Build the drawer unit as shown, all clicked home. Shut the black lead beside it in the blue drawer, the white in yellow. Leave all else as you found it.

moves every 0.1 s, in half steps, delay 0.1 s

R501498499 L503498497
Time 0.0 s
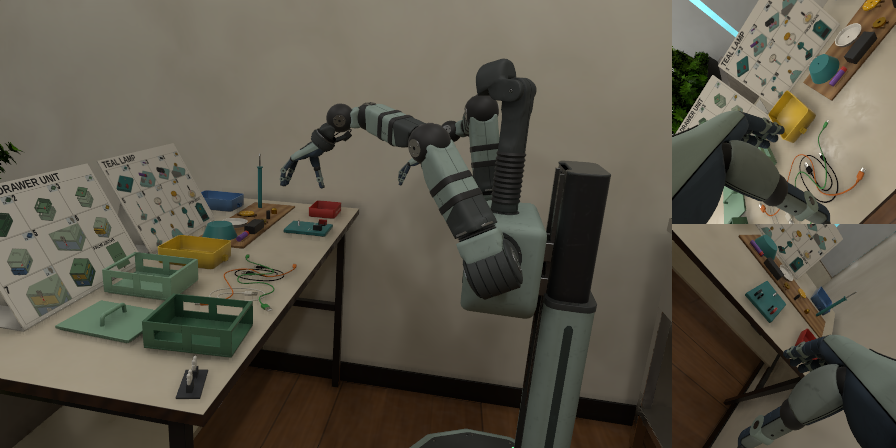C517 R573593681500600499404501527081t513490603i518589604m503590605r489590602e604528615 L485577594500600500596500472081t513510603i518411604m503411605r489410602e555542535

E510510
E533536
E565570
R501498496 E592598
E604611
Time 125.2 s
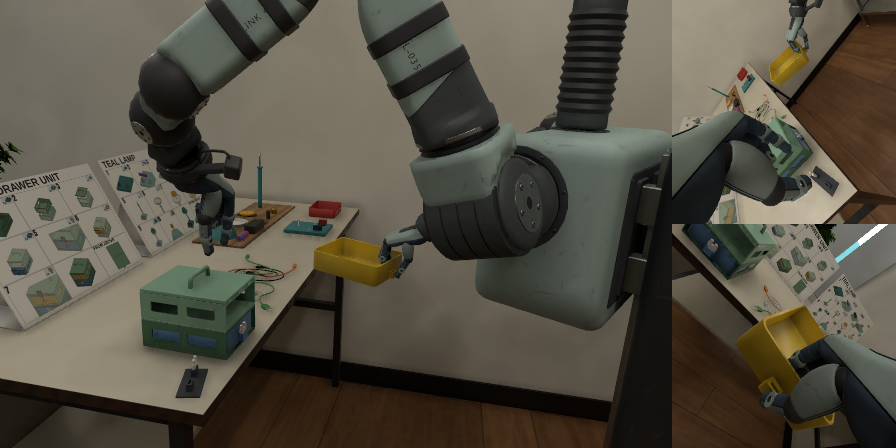C517 R534611517483598507407482532010t512524605i517548605m503546605r489543603e621534536 L464563422500600500475500403019t512483604i513439605m505463563r491466555e506475383

R438532427505474509500e417534507
R438532427504474507500e421538498
R442528431504476507500e424536493
R448524439504478507500e431532489
R463520455502484506500e452524492
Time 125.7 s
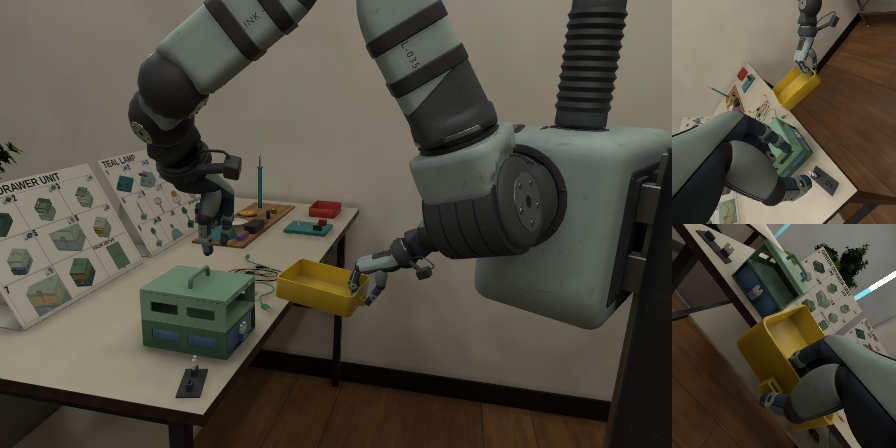C517 R519619500476597506404476512010t512524605i517548605m503546605r489543603e604541536 L464563422500600500475500403019t512483604i513439605m505463563r491466555e506475383

R476512470501490504500e469520493
R490504485
R499500496500498503500
hold
hold
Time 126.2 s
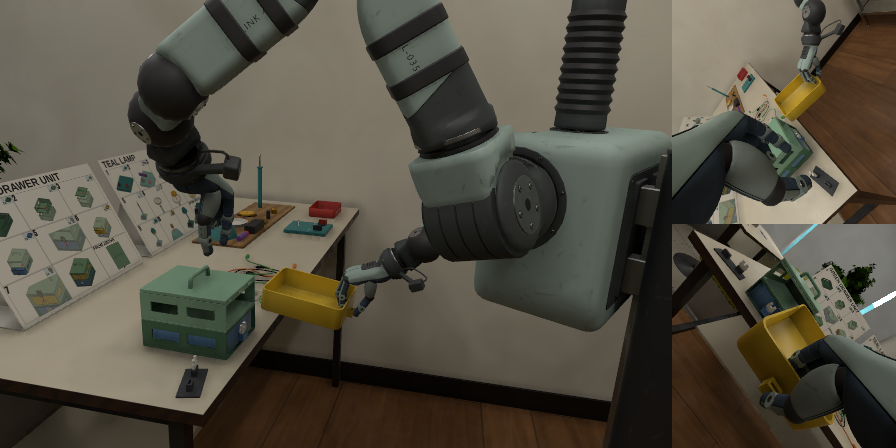C517 R514622495473596505404473505010t512524605i517548605m503546605r489543603e597545535 L464563422500600500475500403019t512483604i513439605m505463563r491466555e506475383

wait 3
R503498500
hold
R503498500
hold
hold
R499500490
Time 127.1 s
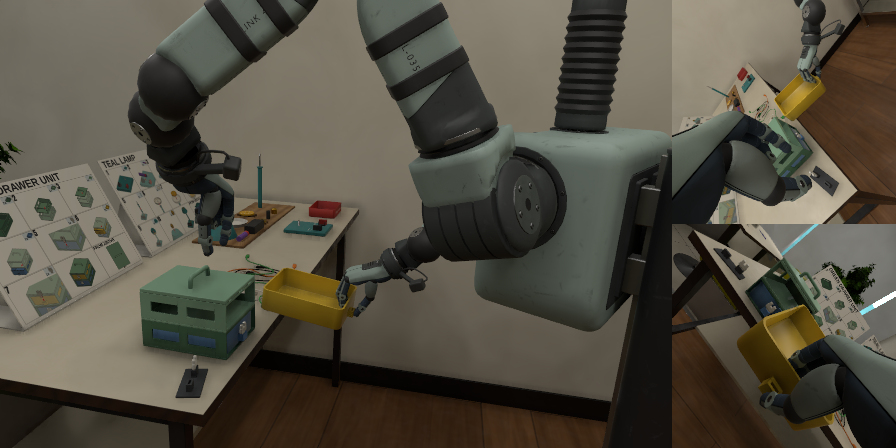C517 R514622495473596505404473505010t512524605i517548605m503546605r489543603e597545535 L464563422500600500475500403019t512483604i513439605m505463563r491466555e506475383

R494502478501500501500
R490504461502498506500
R485506450502498509500
R484510440502500509500
R481510437502500509500
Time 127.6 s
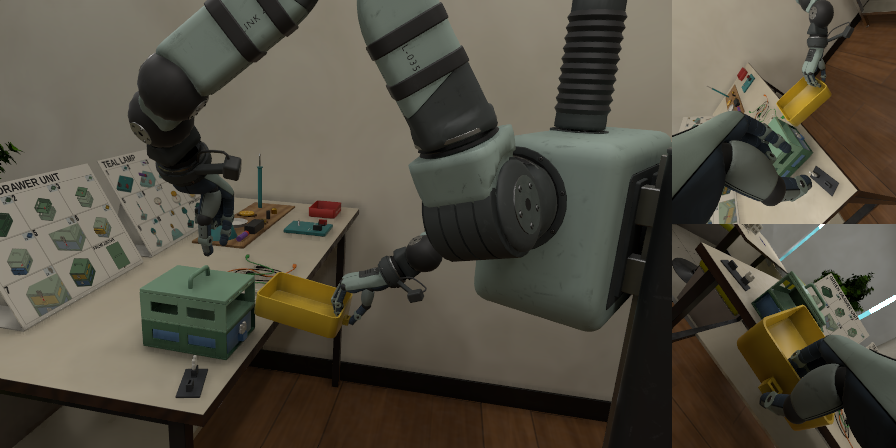C517 R511623487470595506405469504010t512524605i517548605m503546605r489543603e592548533 L464563422500600500475500403019t512483604i513439605m505463563r491466555e506475383

R481510437502498509500e455540473
R484508442501498510500
R488506457501500507500
R493504471501500504500
R498500486
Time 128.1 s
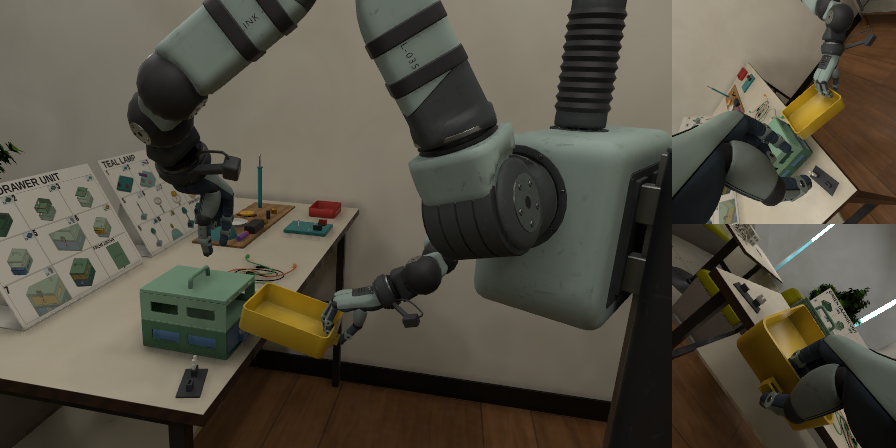C517 R506625472464593507407463503010t512524605i517548605m503546605r489543603e579558526 L464564422500600500475500403019t512483604i513439605m505463563r491466555e506475383

R500498494500500503500
hold
hold
R501498501
R497498503
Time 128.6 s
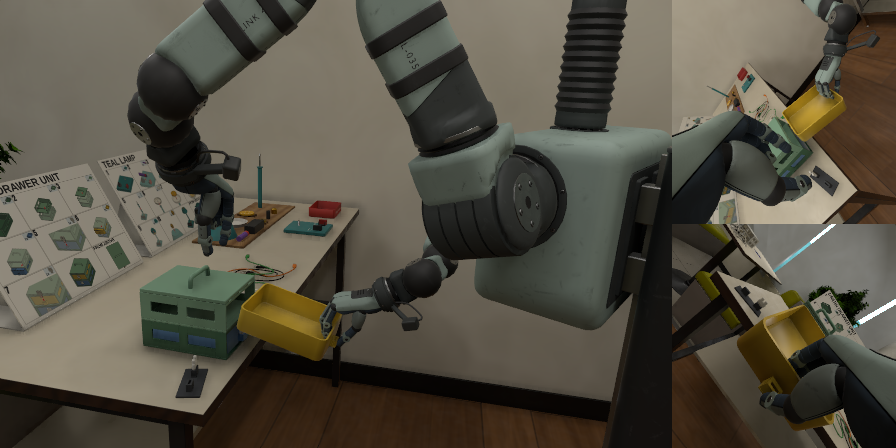C517 R506625472463593507407462503010t512524605i517548605m503546605r489543603e578558525 L464563422500600500475500403019t512483604i513439605m505463563r491466555e506475383

R490498504
R487500503
R487500503
R487500503
R491504502
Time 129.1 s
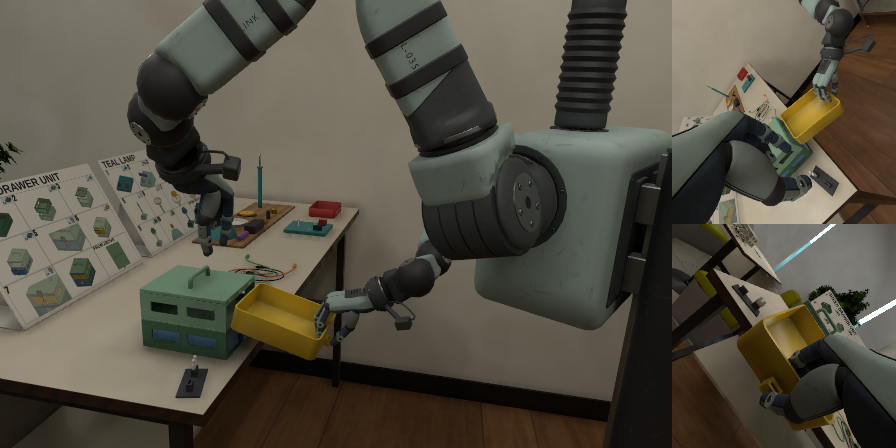C517 R502626473463593507407462503010t512524605i517548605m503546605r489543603e577558525 L464563422500600500475500403019t512483604i513439605m505463563r491466555e506475383

R497504500499500499500
R501494499498500491500
R501478499495500483500
R501466499494500478500
R499460501493500477500
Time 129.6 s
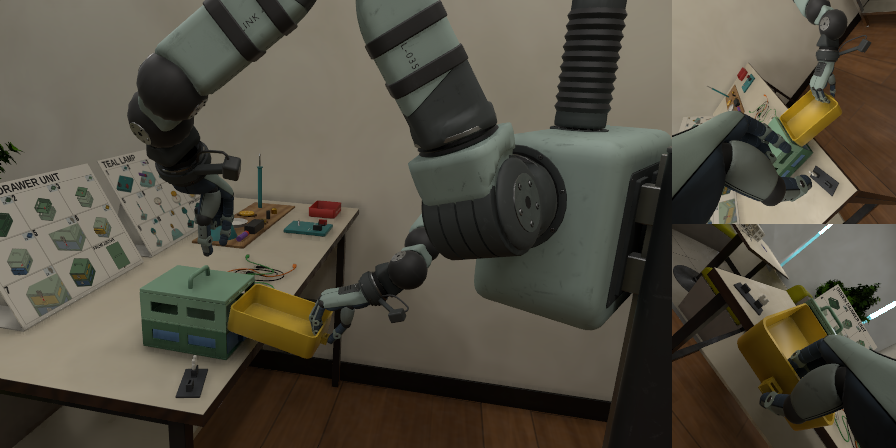C517 R502623472472596504404472504010t512524605i517548605m503546605r489543603e579557526 L464563422500600500475500403019t512483604i513439605m505463563r491466555e506475383

R496464504494498478500
R491470505497500481500
R486480505
R480488507
R487494503e493502495
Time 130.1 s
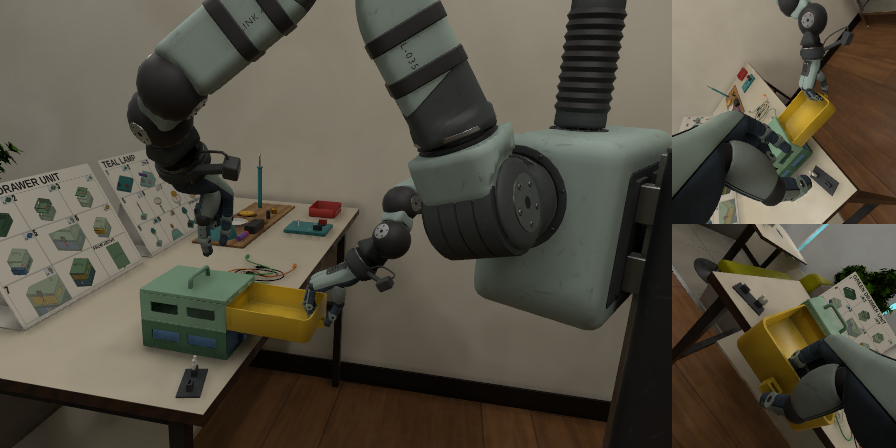C517 R499617473485599501401485505010t512524605i517548605m503546605r489543603e575552524 L464564422500600500475500403019t512483604i513439605m505463563r491466555e506475383

R497498503500500500500
hold
hold
R496498501t500518494i501490496m500494497r501497499
R487498503t500515496i501491497m500495498
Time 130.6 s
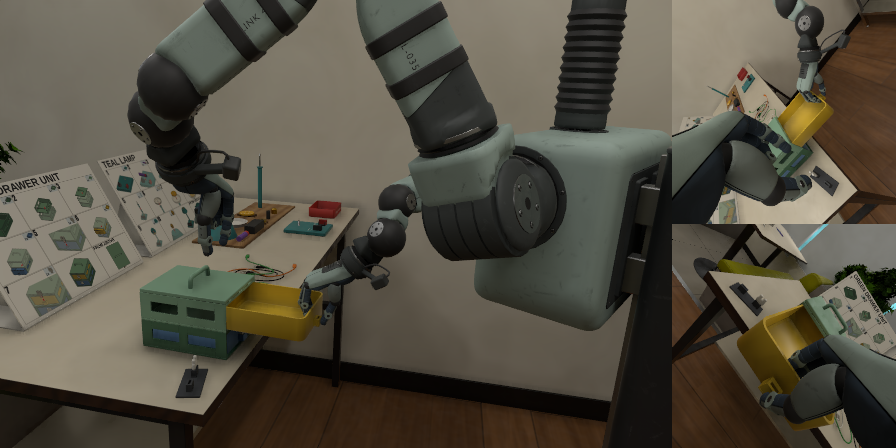C517 R497617474485599501401485505010t512524605i517548605m503546605r489543603e574553524 L464563422500600500475500403019t512483604i513439605m505463563r491466555e506475383

R477496507t500514496i500493497m500496498
R467496508t499513496r501498499
R460496512t499512497i499494498
R455498513500498500500t499511497
R454496514t499510497m500496498e480502483
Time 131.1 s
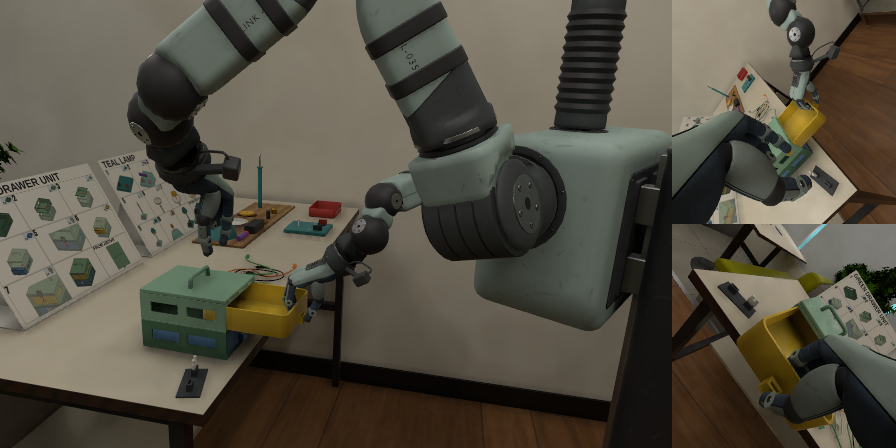C517 R489616476485599501401485505011t513524605i518549605m503546605r489543603e570552522 L464563422500600500475500403019t512483604i513439605m505463563r491466555e506475383

R455496513m500497498r500498499
R460498512
R462496512i500494498m501497499
R471496510
R483498505
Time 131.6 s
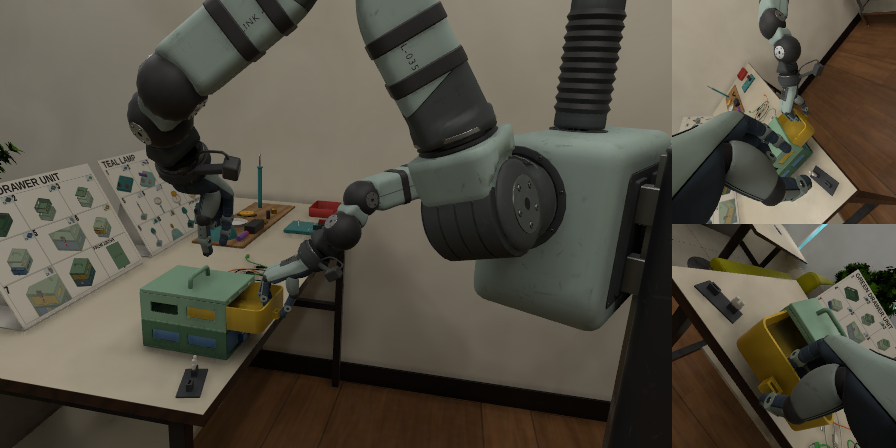C517 R477616480485599501401485504011t513524604i518549605m503546605r489543603e565551517 L464563422500600500475500403019t512483604i513439605m505463563r491466555e506475383

R494498502t499510498
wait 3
Rt499505499i500497499m500498499r500499500
Rt500500499i500499500m500499500r500499500
Rt500499500i500501500m500501500r500501500
hold
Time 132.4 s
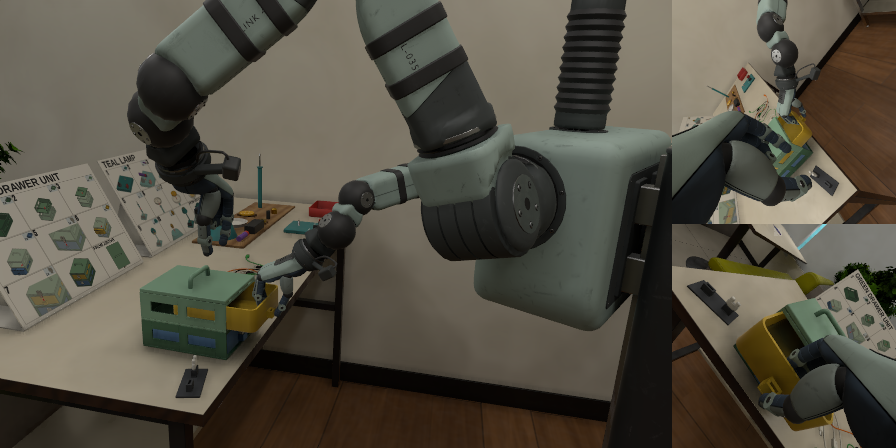C517 R476616480485599501401485504013t513522605i518549606m503546606r489543603e564551516 L464563422500600500475500403019t512483604i513439605m505463563r491466555e506475383

Rt500499500i500501500m500502500r500502500
Ri500502500m500502500r500502500
Rt500496500i500505500m500505500r500505500
Rt500494500i500509500m500511500r501509499
Rt500493500i500510500m500512500r501512500
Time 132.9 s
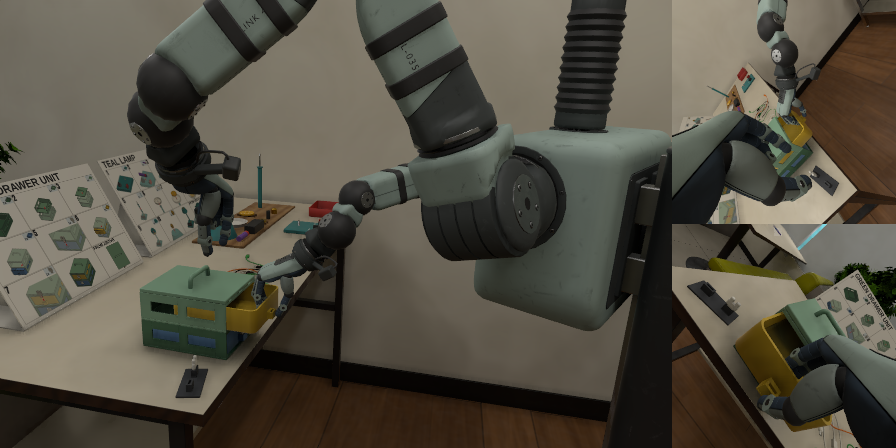C517 R476616480485599501401485504017t513520605i518552606m503549606r489546603e564551516 L464563422500600500475500403019t512483604i513439605m505463563r491466555e506475383

Rt500497500r501509499
Ri499503500r500509500
Rt500502500
hold
hold
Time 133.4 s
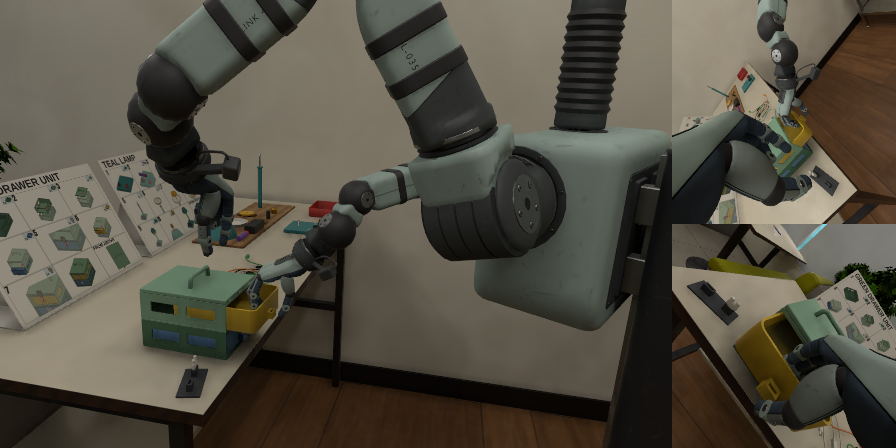C517 R476616480485599501401485504033t513516605i518561606m503561606r490561602e564551516 L464563422500600500475500403019t512483604i513439605m505463563r491466555e506475383

R503486500
R503462500
R503444500
R501438499e497472500
R503452500e500482503
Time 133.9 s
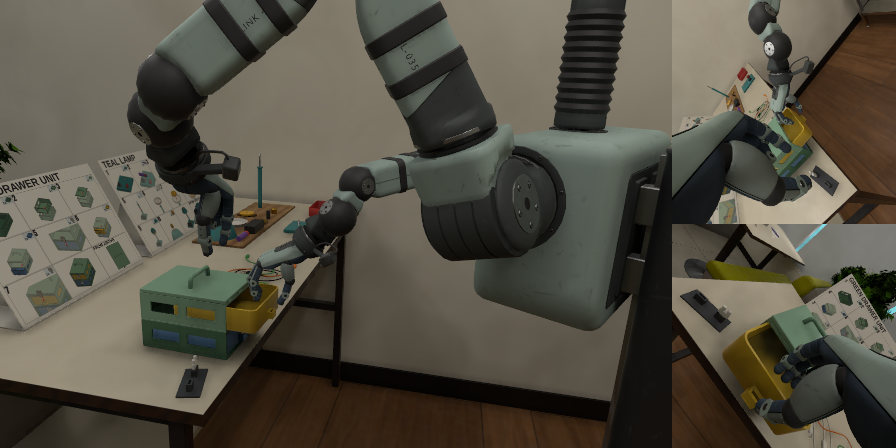C517 R476608480485599501401485504032t513517605i517561606m503561606r490562602e564547517 L464563422500600500475500403019t512483604i513439605m505463563r491466555e506475383

R503474500
hold
hold
hold
R512496505 L501508504500498503500i500501500
R525490513499500499500 L497520511500496506500t501495499i501506499m500501498r500500499
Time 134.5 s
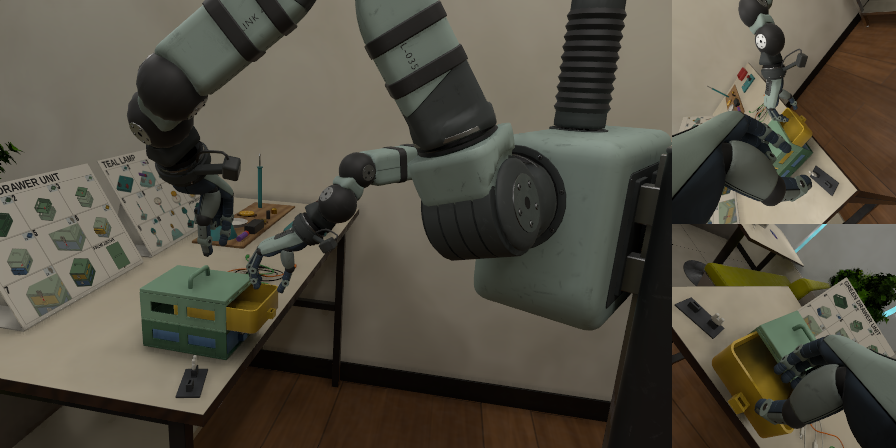C517 R476603480485599501401485504032t513517605i517561606m503561606r490562602e564544518 L464564422500600500475500403019t512483604i513439605m505463563r491466555e506475384

R540482526 L492538524501492510500t500499500i500501500m500501499r500501500
R553476533500500497500 L487554533501490513500t500498500i500502500
R570468542500500497500 L482570543501488516500t500501501i499498501r500500501
R582464550499500496500e571478547 L477584547502484520500i500499500
R587460556499500496500e581480546 L474592550502482523500i500499500
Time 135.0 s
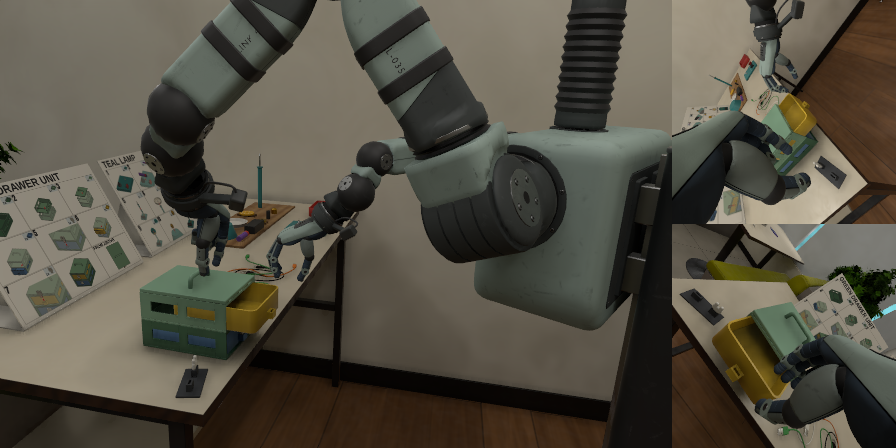C517 R489598488487599501401487504032t513517605i517561606m503561606r490562602e577539527 L459578430490599500483499401016t513481604i513441606m505464562r491467556e499481394

R590460556499500496500e587478540 L474592552502482523500
R590458556500500494500e589476533 L473592554502482523500
R590460556e593478527 L471592552502482523500
R590460556499500496500e595482520 L473594551502482523500
R592460555499498496500e603484513 L474590550502484523500
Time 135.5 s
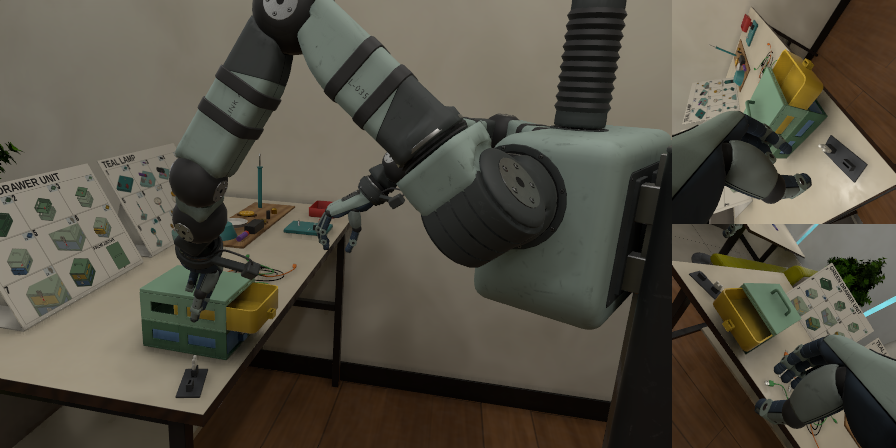C517 R509588502490600501401490504032t513517605i517561606m503561606r490562602e597534535 L452600443473596498498498400017t513481605i513440605m505464562r491466556e490492406

R589458555500498494500e599484506 L479576546502486520500
R589458555500500494500e599492500 L482564537502488517500
R589460555 L486546526502490511500
R590460553499500496500 L491530516501494507500
R590458553500500494500
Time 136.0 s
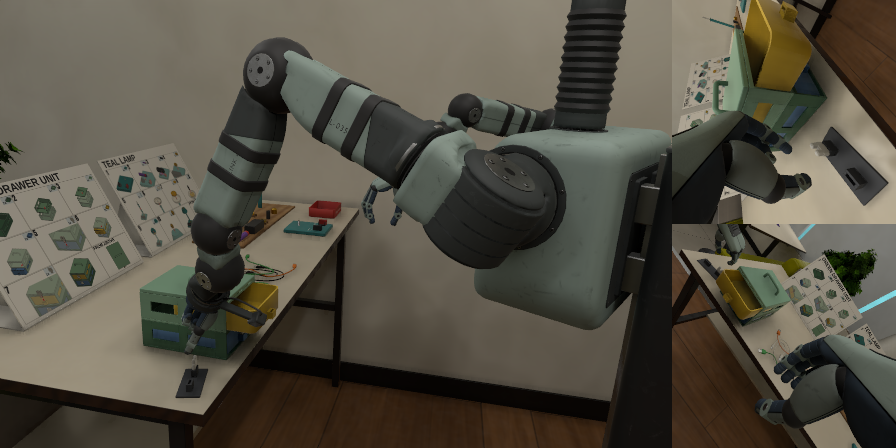C517 R533578517494600500400494504032t513517605i517561606m503561606r490562602e624531535 L446619453460591495511500401017t513481605i513440605m505464562r491466556e486509420

R588458553500500494500 L500502500
R586460555500500494500
R583462552
R574468544499500496500
R560472535
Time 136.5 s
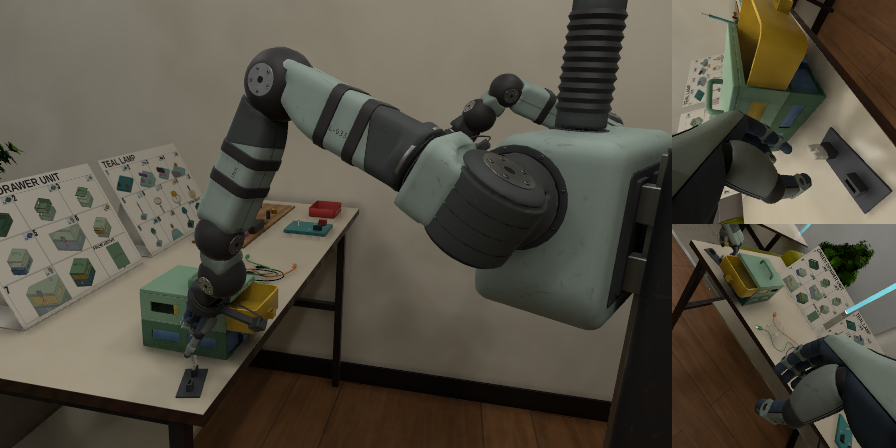C517 R558567533498600500400498504032t513517605i517561606m503561606r490562602e648532528 L446621454458591495512500401017t513481605i513440605m505464562r491466556e486511421

R541480525500500497500
R527486516
R514492506
hold
hold
